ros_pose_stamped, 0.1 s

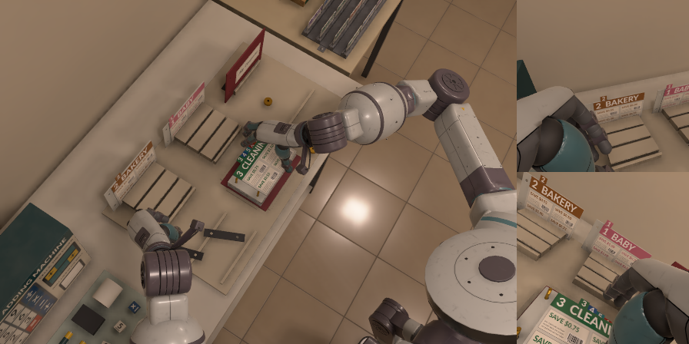R 719 -88 90, 3 2 -100, 99 11 3, 119, tips 22 -12 152, 30 128 154, 6 128 155. L 742 262 207, -2 -46 -89, -99 -14 9, 16, tips 21 -40 153, 30 -76 154, 6 -76 154. Base. Camera 413 493 1386, 20 -37 -91, -76 -64 9
right_pose: {position: {x: 0.7191, y: -0.0883, z: 0.0896}, orientation: {x: 0.665, y: 0.747, z: 0.019, w: 0.004}}
right_gripper: {position: 0.1190}
right_thumb: {thumb_x: 0.0217, thumb_y: -0.0117, thumb_z: 0.1522}
right_index: {index_x: 0.0300, index_y: 0.1275, index_z: 0.1543}
right_middle: {middle_x: 0.0057, middle_y: 0.1280, middle_z: 0.1546}
left_pose: {position: {x: 0.7423, y: 0.2621, z: 0.2074}, orientation: {x: 0.740, y: -0.629, z: 0.148, w: 0.187}}
left_gripper: {position: 0.0160}
left_thumb: {thumb_x: 0.0210, thumb_y: -0.0397, thumb_z: 0.1533}
left_index: {index_x: 0.0300, index_y: -0.0760, index_z: 0.1542}
left_middle: {middle_x: 0.0060, middle_y: -0.0761, middle_z: 0.1543}
base: {forward: 0.0000, left: 0.0000, turn_left: 0.000}

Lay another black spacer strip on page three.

right_pose: {position: {x: 0.7169, y: -0.0769, z: 0.0983}, orientation: {x: 0.628, y: 0.778, z: 0.019, w: 0.010}}
right_gripper: {position: 0.1024}
right_thumb: {thumb_x: 0.0217, thumb_y: -0.0014, thumb_z: 0.1533}
right_index: {index_x: 0.0300, index_y: 0.1190, index_z: 0.1544}
right_middle: {middle_x: 0.0057, middle_y: 0.1192, middle_z: 0.1546}
left_pose: {position: {x: 0.7751, y: 0.2607, z: 0.2017}, orientation: {x: 0.739, y: -0.629, z: 0.147, w: 0.188}}
left_gripper: {position: 0.0162}
left_thumb: {thumb_x: 0.0209, thumb_y: -0.0398, thumb_z: 0.1533}
left_middle: {middle_x: 0.0060, middle_y: -0.0762, middle_z: 0.1543}
base: {forward: 0.0001, left: -0.0001, turn_left: 0.000}
